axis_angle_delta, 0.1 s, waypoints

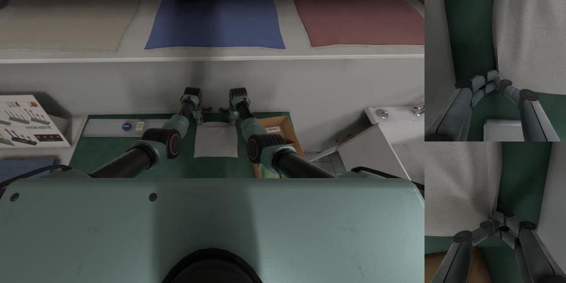R 580 -118 18, 1 1 -100, 100 0 1, 0, tips 0 -1 143, 12 4 147, -12 -4 143. L 584 75 18, 1 -6 -100, -100 -1 -1, 0, tips 0 4 145, 12 -4 147, -12 -6 147. Base. Head 0 66. Camera 114 0 770, 41 0 -91, 0 -100 0

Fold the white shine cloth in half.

right position: -0.7 -0.1 1.3; rotation: 1.00 0.00 0.00 2.2; thumb: 0.0 2.0 -1.2; index: 0.0 -2.1 -1.1; middle: 0.0 -1.2 -0.7
left position: -0.8 0.1 1.3; rotation: -1.00 0.05 0.00 6.9; thumb: 0.0 -2.5 -1.6; index: 0.0 2.2 -1.2; middle: 0.0 2.1 -1.0
base: -0.1 0.0 0.0
head: 0.0 -0.2
